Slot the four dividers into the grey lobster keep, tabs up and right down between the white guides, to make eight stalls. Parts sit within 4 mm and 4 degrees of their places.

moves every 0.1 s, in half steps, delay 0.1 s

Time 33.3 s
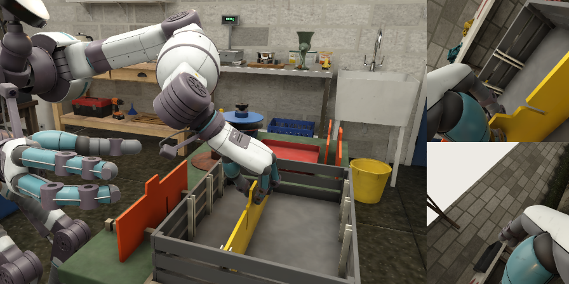C519 R467537342600500504504488401119t521486652i530630654m506630655e333624371 L519581404522591536407508537002t519456653i533434655m509434655e475504507

L500476500i500499500m500499500
L501454501t500500499i500499500m500499500e494474503
L506428508t500502500i500497500m500497500e492458511
L514412520t501507499i500492499m500491499e495456526
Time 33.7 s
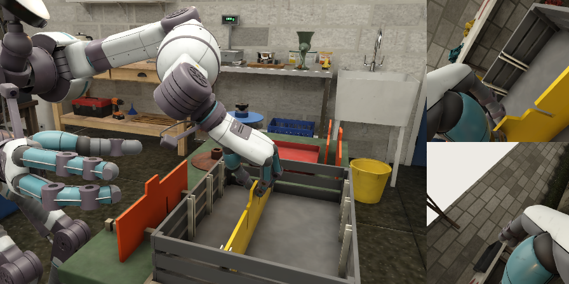C519 R468537342600500504504488401119t521486652i530630654m506630655e333624371 L520574404522591536407508537005t519458653i534432655m509432655e475501507

L534426542t502510500i500487500m500489500e502464544
L553448563501500501500t502510500i500488500m500489500e509478559
L564476577t501505501e513490566
L569490579t501501501e513496569
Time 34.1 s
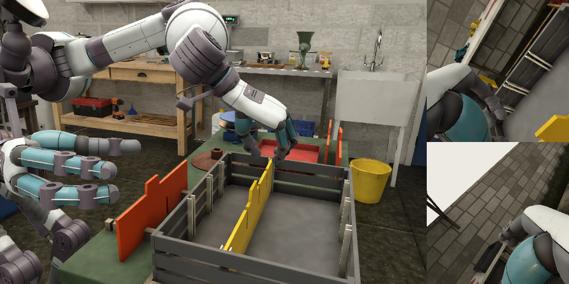C519 R467537342600500504504488401119t521486652i530630654m506630655e333624371 L528560414522590537407507537028t520468653i534419655m509420655e475494516

L570496580503500500500t501498500e513504566
L567500580e510504566
L567502580
L567500580
